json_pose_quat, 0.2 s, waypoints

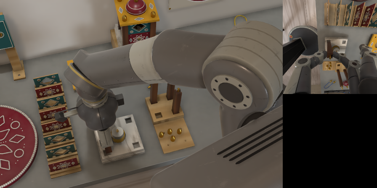R 438 148 984, 5 -7 -100, 97 -24 7, 12, tips 0 -19 175, 30 99 175, 0 16 178, -30 94 176. Base. Camera -81 334 1931, 50 -29 -82, -49 -87 1
{"arm": {"position": [0.438, 0.148, 0.984], "rotation": [0.043, 0.786, 0.617, -0.001], "gripper": 0.012, "thumb": [0.000, -0.019, 0.175], "index": [0.030, 0.099, 0.175], "middle": [0.000, 0.016, 0.178], "ring": [-0.030, 0.094, 0.176]}, "base": [0.000, 0.000, 0.000]}

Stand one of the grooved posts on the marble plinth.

{"arm": {"position": [0.438, 0.148, 0.975], "gripper": 0.000, "thumb": [0.000, -0.007, 0.170], "middle": [0.000, -0.004, 0.169]}}
